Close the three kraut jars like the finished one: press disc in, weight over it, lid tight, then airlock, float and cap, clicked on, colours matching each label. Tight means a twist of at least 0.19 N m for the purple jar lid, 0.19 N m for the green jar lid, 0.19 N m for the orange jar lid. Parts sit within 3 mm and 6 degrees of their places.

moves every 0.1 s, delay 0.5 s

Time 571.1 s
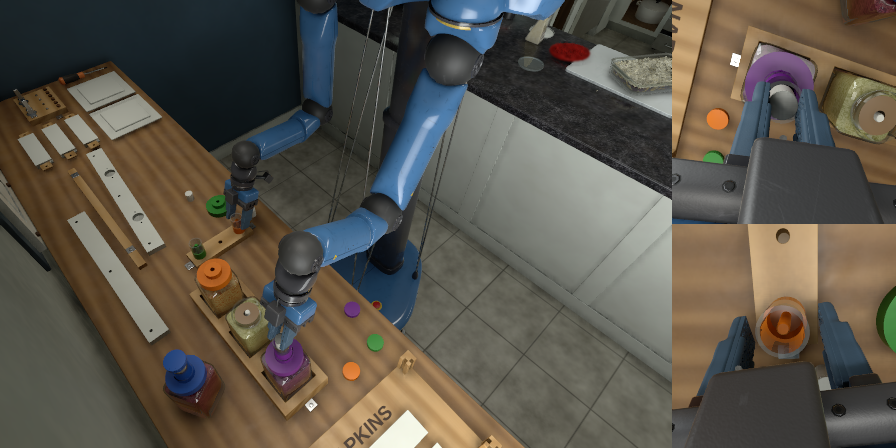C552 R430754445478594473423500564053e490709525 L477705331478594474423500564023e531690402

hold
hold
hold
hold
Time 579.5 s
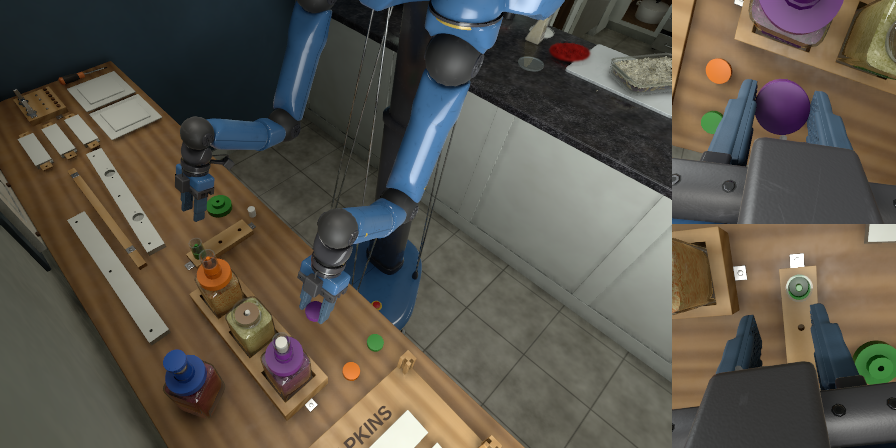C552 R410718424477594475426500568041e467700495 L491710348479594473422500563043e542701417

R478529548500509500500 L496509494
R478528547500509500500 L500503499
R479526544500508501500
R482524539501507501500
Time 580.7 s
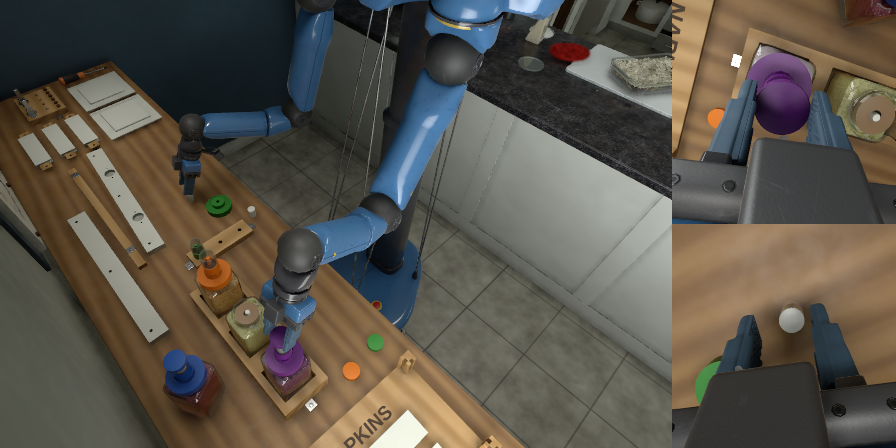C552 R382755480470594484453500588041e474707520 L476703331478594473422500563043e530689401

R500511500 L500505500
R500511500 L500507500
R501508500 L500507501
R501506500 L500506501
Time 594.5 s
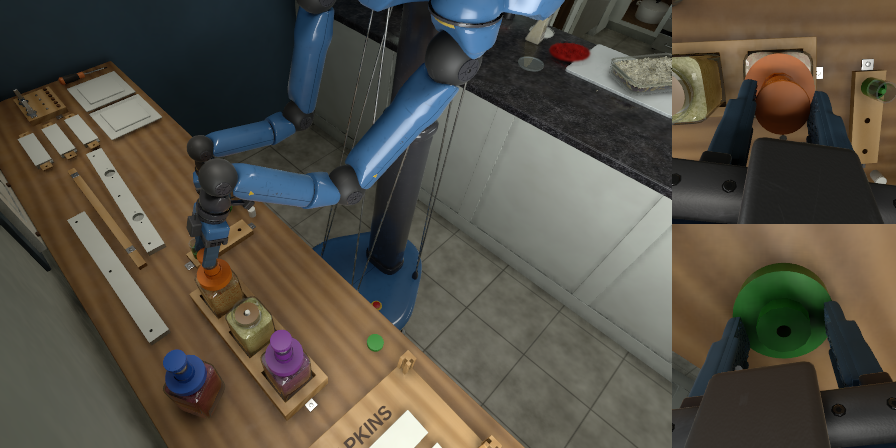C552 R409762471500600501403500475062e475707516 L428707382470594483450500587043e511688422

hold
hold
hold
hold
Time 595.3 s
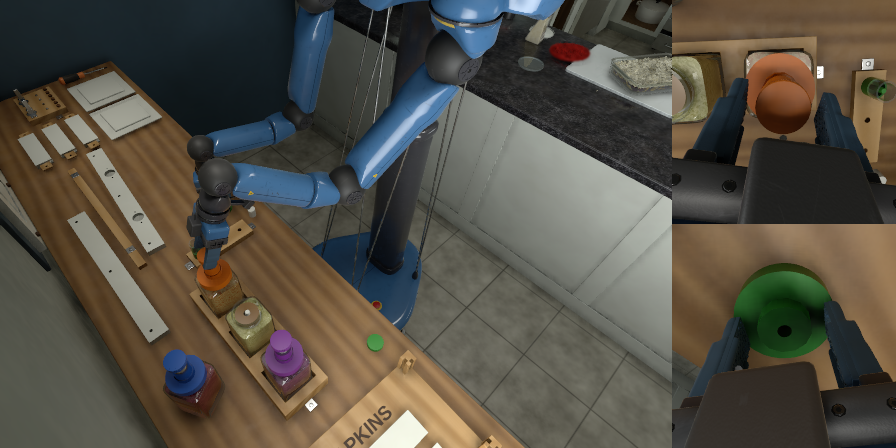C552 R409761471500600500403500475058e475707516 L429707382470594483450500587056e511687422

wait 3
L500501501
hold
L500500500
hold
hold
R500489500 L499487502
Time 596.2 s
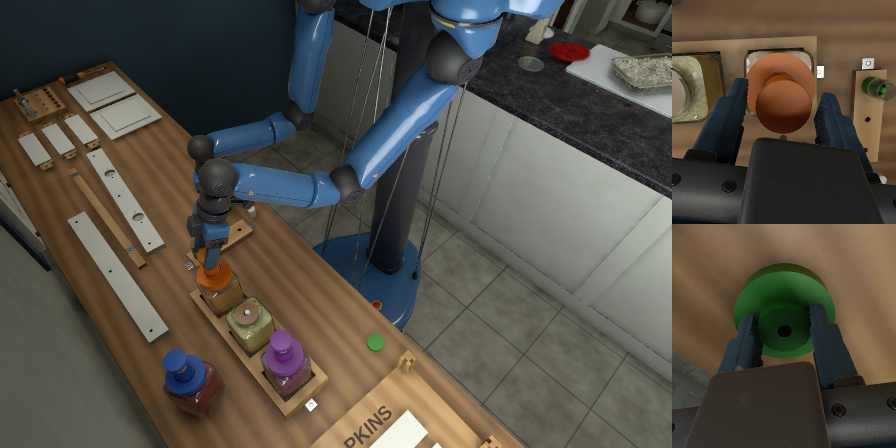C552 R409761471500600500403500475040e475707516 L429707382470594483450500587056e511687422

R500476500499500500500 L497475505500500500497
R500464500498500502500 L490479517500502500500
R500459501498500504500 L482491530500503500500
R500464501498500504500 L477506538500504500500
R500475500498500502500 L475520540500505500500
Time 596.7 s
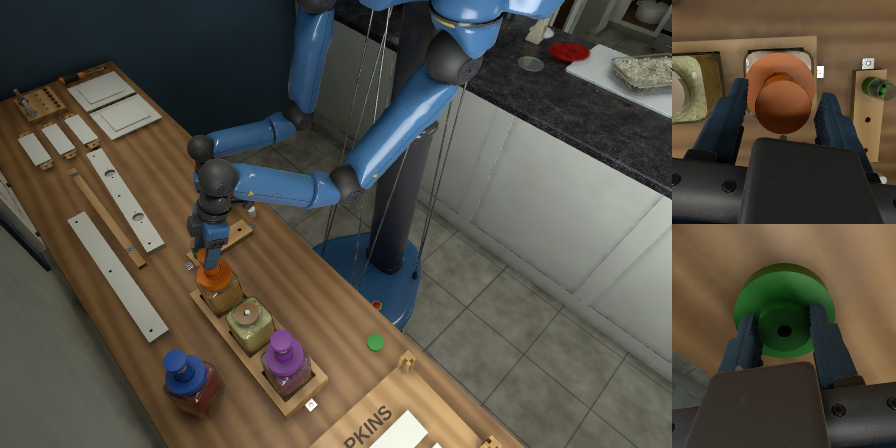C552 R409759471500600500403500475040e475707516 L428705383471594483450500587056e510687422

R500487500499500501500 L477535537500506500500
L480547532500506500500
L482552528500506501500
L483552528500506501500
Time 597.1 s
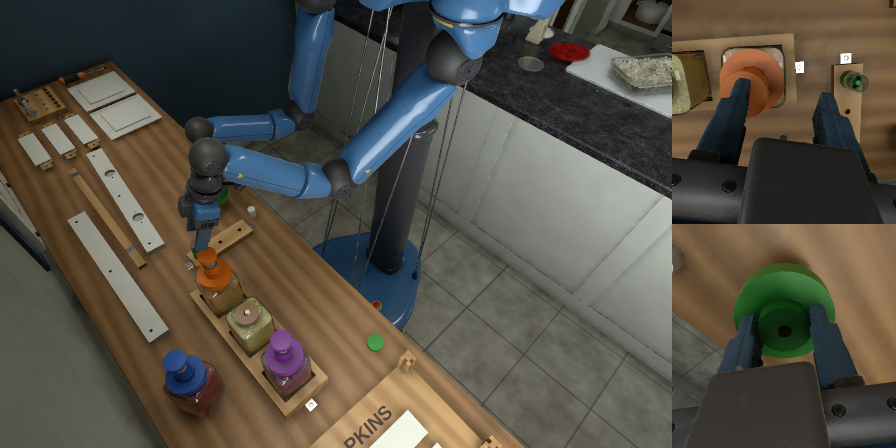C552 R409745471496600498403495475040e475707516 L423700392470594484453500588053e506684424

L484551527500506501500
L485548526500506501500
L489538519
L493526511500502500500
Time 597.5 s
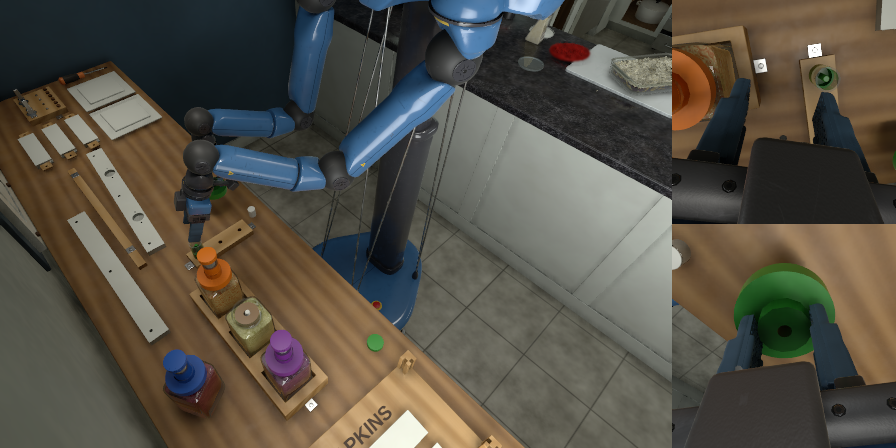C552 R409740471494600496403494476040e475707516 L412720409469594487462501592053e505686434

L497514505
hold
hold
hold
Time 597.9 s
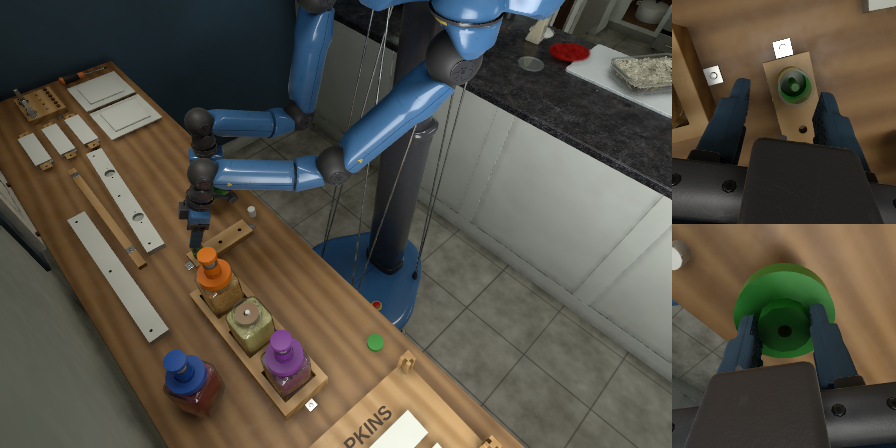C552 R409740471494600496403494475040e475707516 L406739419468594489469501595053e504686437

L500500500
hold
L500503500
L500510500
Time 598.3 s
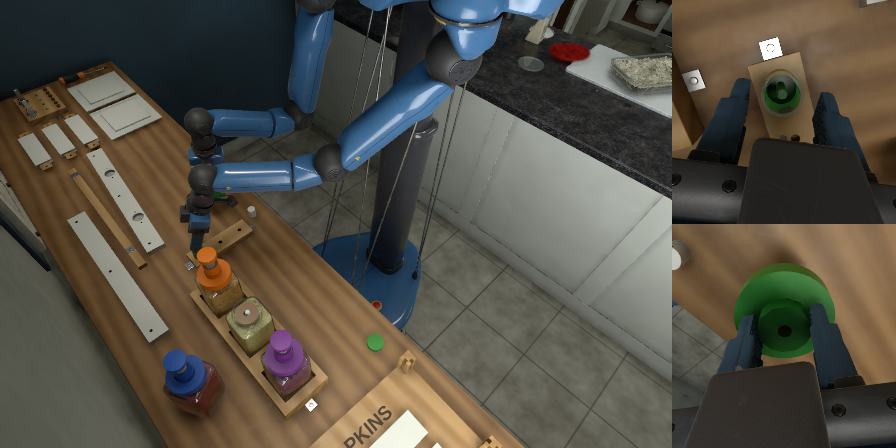C552 R409740471494600496403494475040e475707516 L405744421468594489470501595053e503685439

L500517500
L500520500
L500517500
L500511500
L501506500
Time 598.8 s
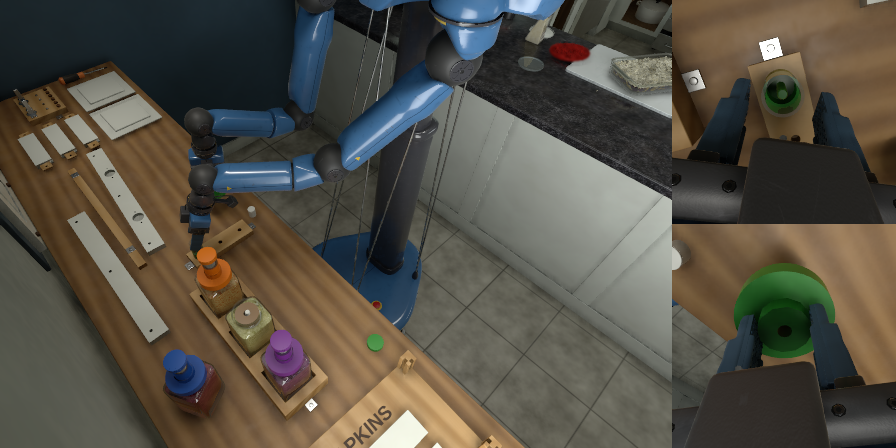C552 R409740471494600496403494476040e475707516 L405745421468594489470501595053e502684438

hold
hold
L500499500500500501470
hold
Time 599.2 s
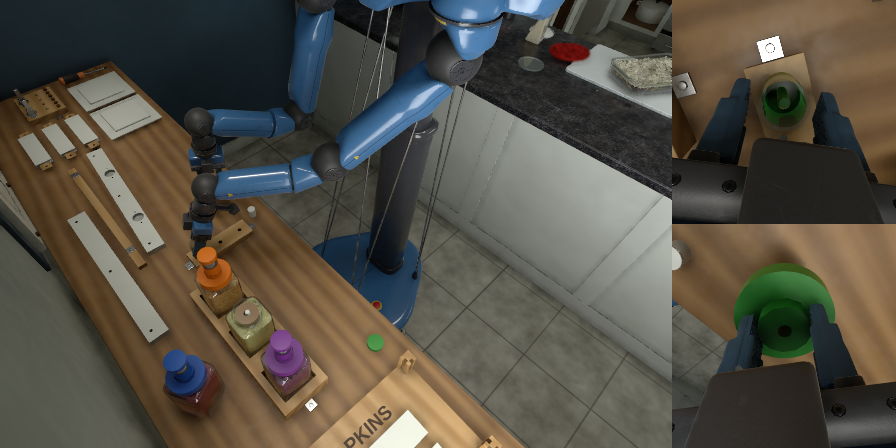C552 R409740471494600496403494476040e475707516 L404753421468594489470501595053e501683438

hold
hold
hold
hold
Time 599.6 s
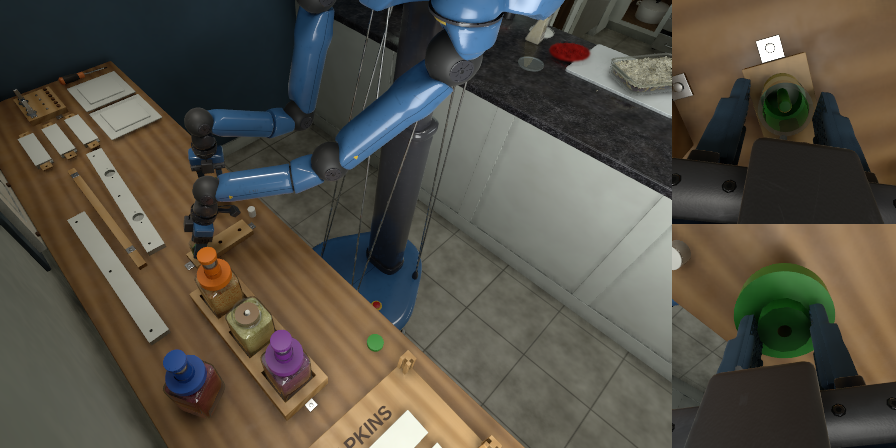C552 R409740471494600496403494476040e475707516 L404754421468594489470501595053e501683438

hold
hold
L501490500
L501477500
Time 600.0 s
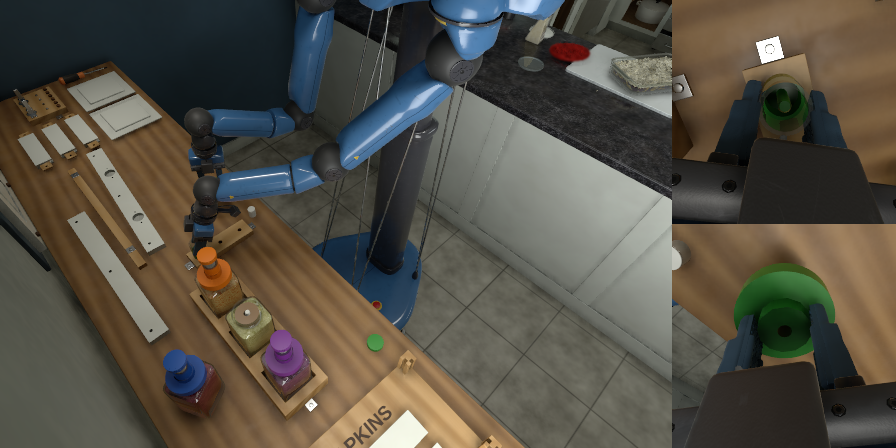C552 R409740471494600496403494475040e475707516 L404754421467594489470500595036e502684438

L500463500
L500453500
L500448500
L500446500
L499446500
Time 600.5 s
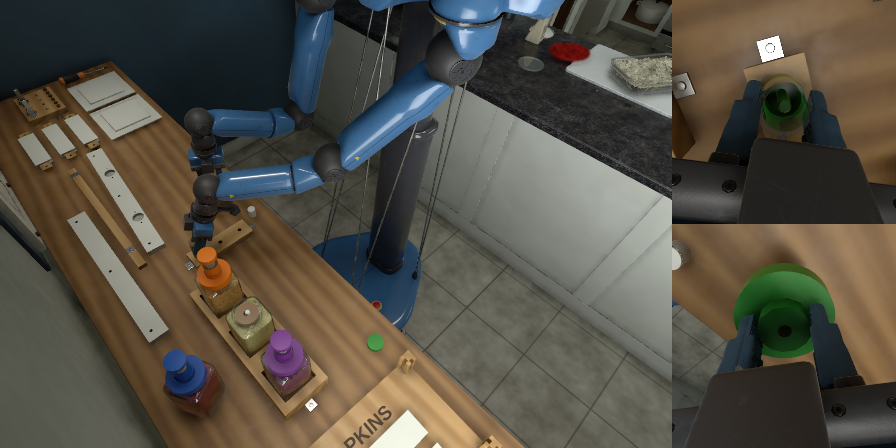C552 R409740471494600496403494475040e475707516 L405749421467594489470500595036e503685438

L499446500
L499448500
L500452500
L500463500
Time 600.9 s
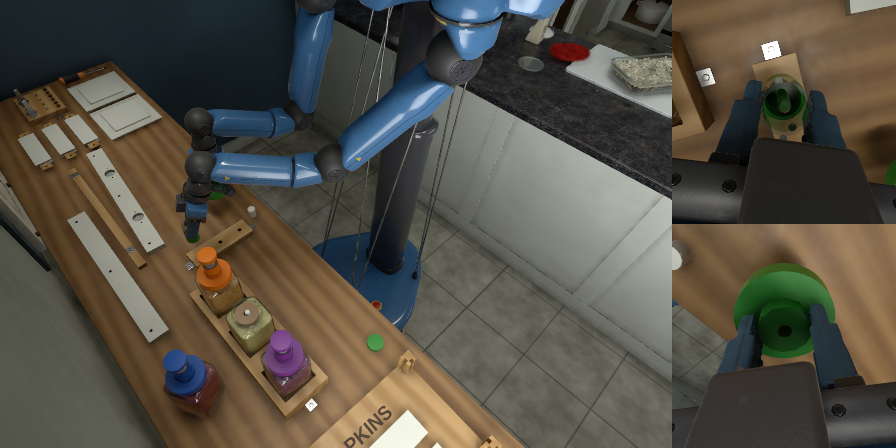C552 R409740471494600496403494475040e475707516 L405730421467594489470500595036e503685438

L500475500
L500488500
L500497500
hold
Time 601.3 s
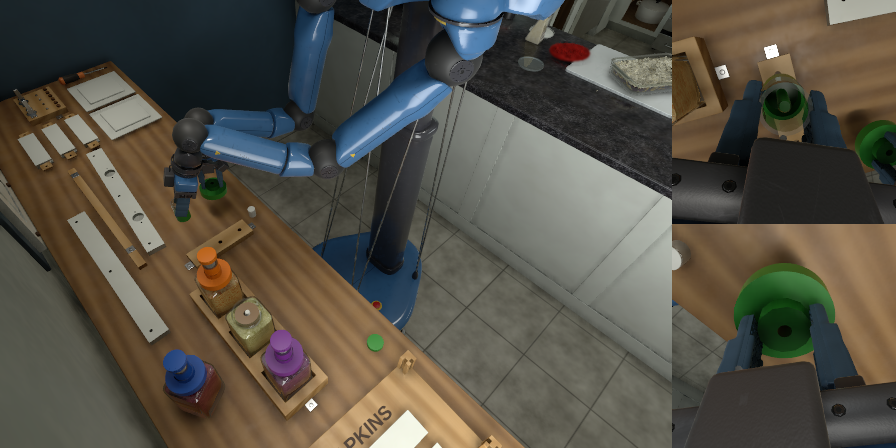C552 R409740471494600496403494476040e475707516 L404707421467594489470500595036e499681438

hold
B500504500
B500515500
B500530501
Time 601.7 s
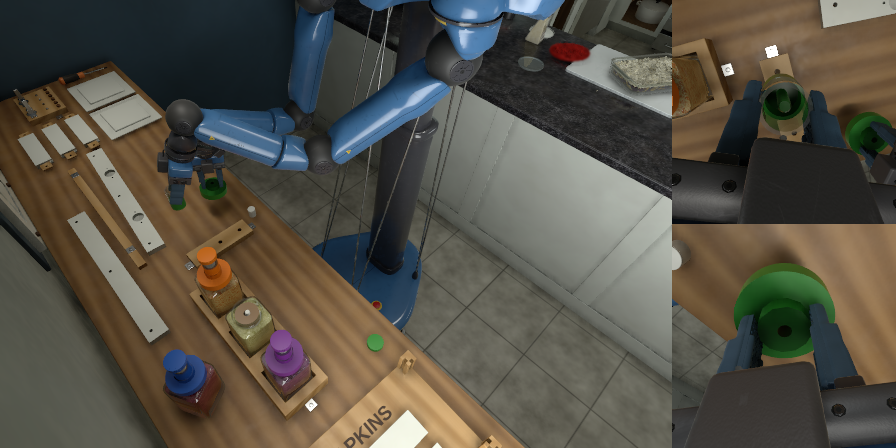C552 R409740471494600496403494475040e475707516 L404698421467594489470500595036e495677437

L504498497501500500500 B500542501
B499547501
B499545501
B500538501
L497500504 B500524501
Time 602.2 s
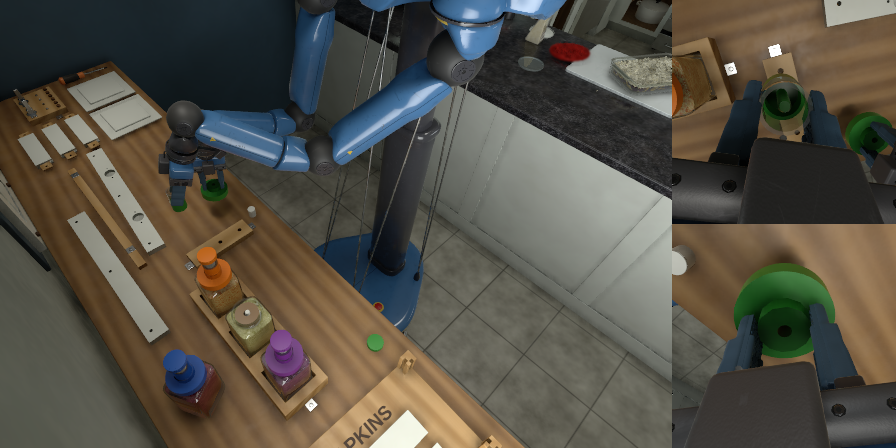C552 R412741468495600496403494475040e480707511 L407698418468594489470501595036e500677433

hold
hold
hold
hold
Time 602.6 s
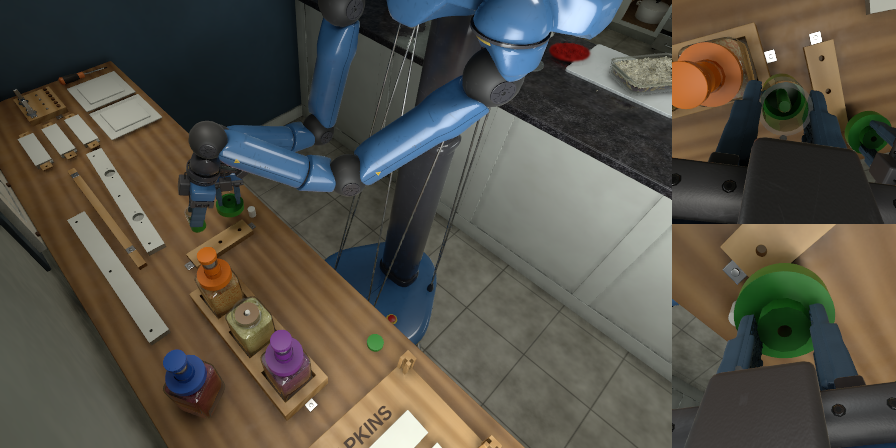C552 R427740452494600497403493475040e490707500 L423698401467594490469499595036e510677421

hold
hold
hold
hold
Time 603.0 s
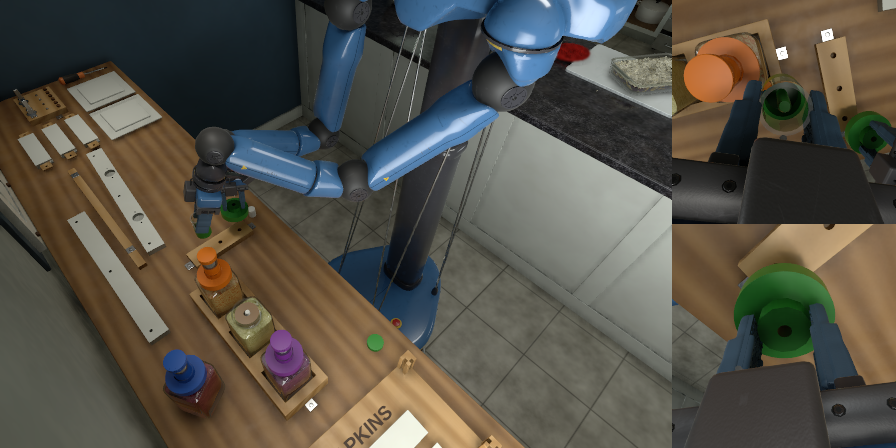C552 R428740450494600496403494475040e495707495 L424698400468594490469500595036e515677416

hold
hold
R502492491498493502500 L511496495500499500500
R507482478497484505500 L525491486500498500500
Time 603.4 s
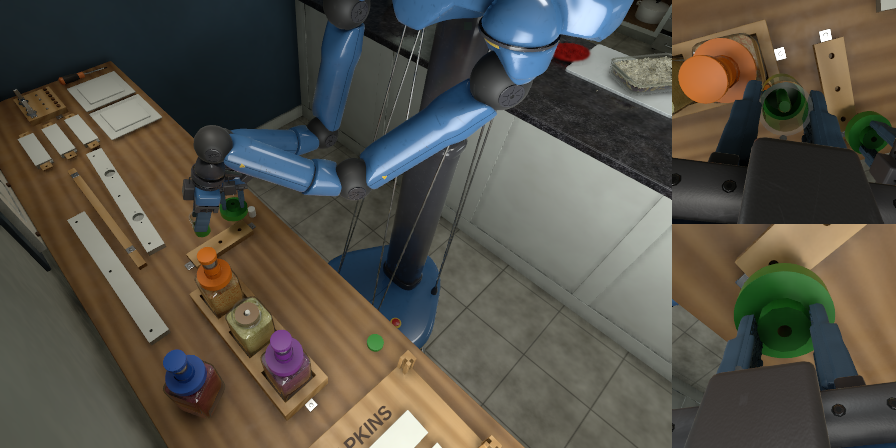C552 R429740450494600496403494475040e494707495 L424698400467594490469500595036e514677417

R511472466496476507500 L539491477500497500500
R513465458496470509500 L548494473500496500500
R513463454496467510500 L549510473500495500500
R512463454495466510500 L547526474500495499500
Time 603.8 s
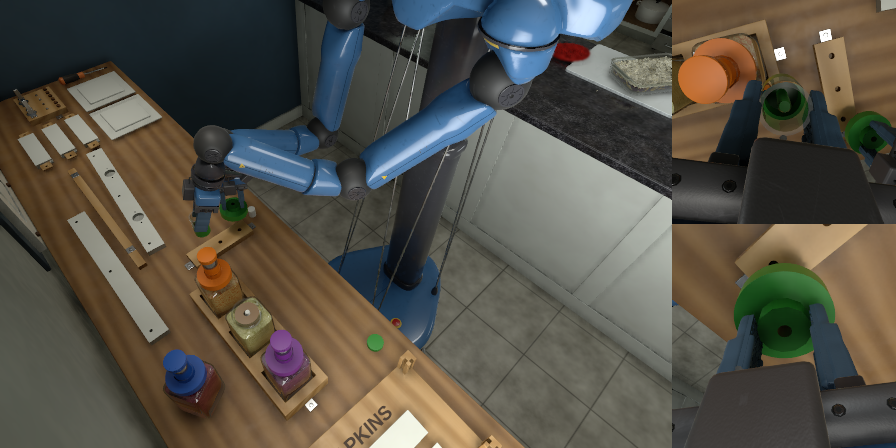C552 R428740450494600496404493474040e494707495 L424698400468594489469500595036e515677417

R511463455496466510500 L546532475500495499500
R511462455496467511500 L545533475500495499500
R512462454496467513500 L546533475500495500500
R513463453497467514500 L547533475500495500500
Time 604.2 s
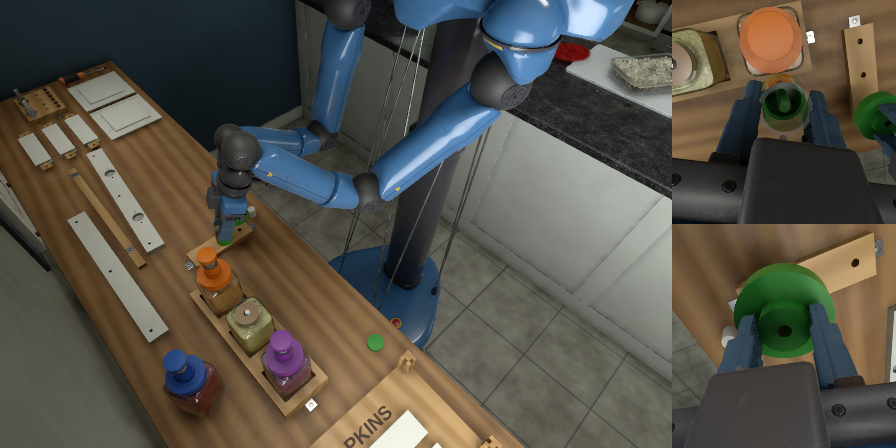C552 R434725431485598484428478434040e493706489 L445697388467594487463500593036e527688412

R514465452499468512500 L546533475499495500500
R514471450502468511500 L545533475499495500500
R514485446508468508500 L543531477500495499500
R514500444513468505500 L538528479500496499500
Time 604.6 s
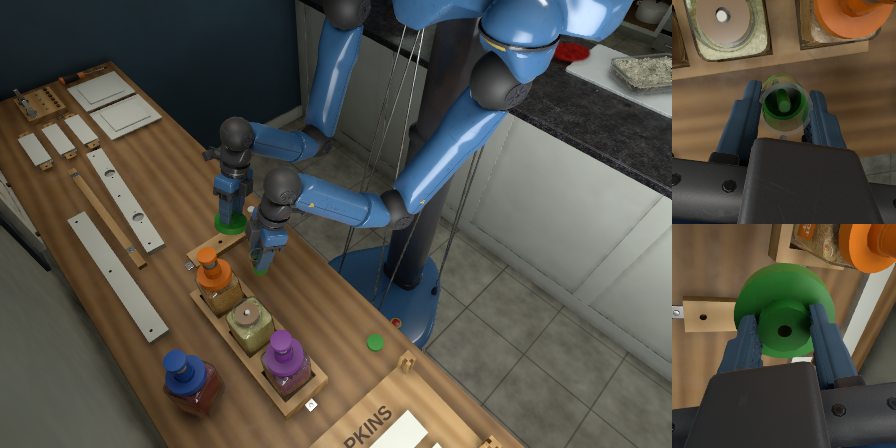C552 R439708411480593469475465410040e489702479 L465711377469594485456500590036e546699411

R514516447514467504500 L528525484
R513528451514468503500 L518520490500498500500
R511533457513470503500 L508510496
R509534463512472502500 L502502500
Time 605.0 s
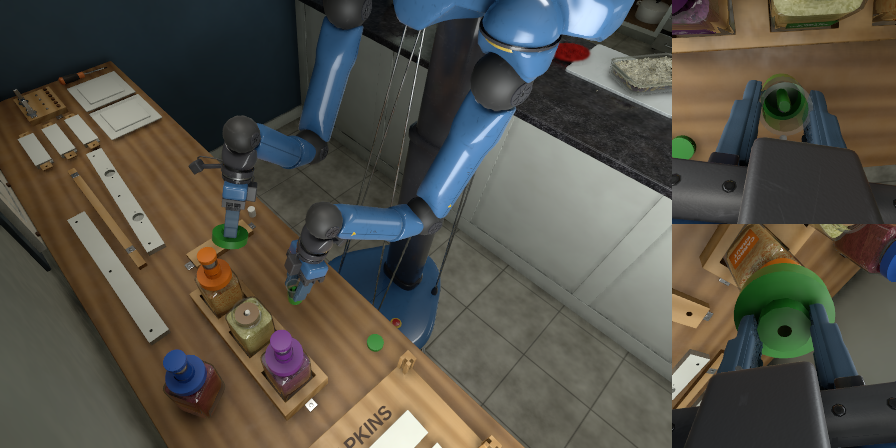C552 R444697391481591463521467408040e486697467 L483724367470594483450500587036e560705413

R506528475512481498500
R503520487512491496500
R501515494512496496500
R501509498508498497500
